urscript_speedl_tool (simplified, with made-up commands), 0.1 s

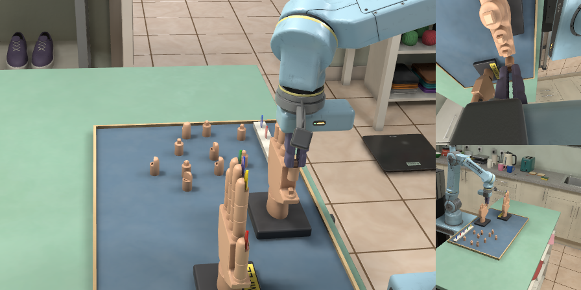R 135 522 853, 1 100 0, 99 -1 15, 6. Camera 688, 2 51 86, 100 -5 0

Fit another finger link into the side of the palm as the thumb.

speedl(in_tool([0.000, 0.000, 0.040, 0.00, 0.00, 0.00]), a=5)
rq_move(255)
